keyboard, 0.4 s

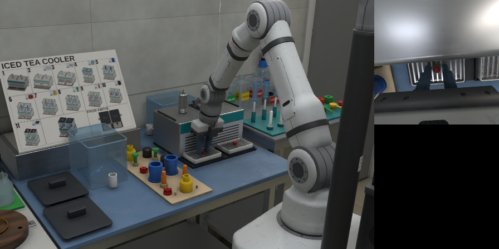R 70 650 1475, -11 98 15, 82 1 58, 23. Camera 691, 1 35 94, 100 -2 0

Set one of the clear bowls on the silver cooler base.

> a2 r76 x7
